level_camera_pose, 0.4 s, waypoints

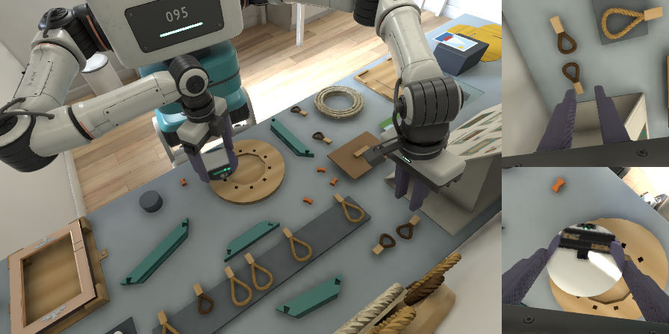R -151 534 432, -1 100 0, 47 0 88, 108. L 277 521 282, 21 98 -5, -42 14 89, 27. Base. Camera 1420, -9 79 60, 99 11 0
R462633358499600500547500588108 L569630321521598495458514589027 B500500500

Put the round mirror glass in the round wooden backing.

R478641363500600500547500588105 L577643318525597499438517577027
